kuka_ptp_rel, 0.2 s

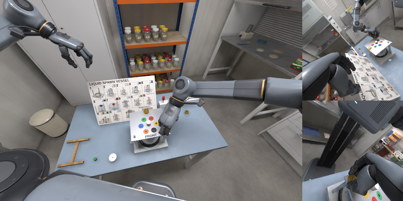R joints 88 51 -102 98 -41 69 71, 373 -24 196, -6 3 -100, -88 46 7, 18, tips 15 28 123, 25 60 124, 6 66 125, -14 42 56. L joints 62 95 -58 69 -44 89 102, 522 420 412, 0 0 -100, -33 94 0, 40, tips 16 -18 123, 26 -75 125, 6 -75 125, -13 -40 67. Torso joints 717. Base. Head 10 48. Camera 127 12 670, 66 12 -74, 18 -98 0

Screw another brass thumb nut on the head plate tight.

R: PTP_REL {A1 0.08, A2 -0.68, A3 0.05, A4 -0.74, A5 -0.03, A6 1.07, A7 -0.95}
R: GRIP(18.9)
R: SET_thumb({thumb_x -5.5, thumb_y -20.5, thumb_z 6.2})
R: SET_index({index_x 0.5, index_y 7.2, index_z 2.1})
R: SET_middle({middle_x 0.0, middle_y 13.5, middle_z 5.0})
L: PTP_REL {A1 0.04, A2 -0.07, A3 -0.01, A4 -0.05, A5 -0.05, A6 0.02, A7 0.03}
L: GRIP(40.3)
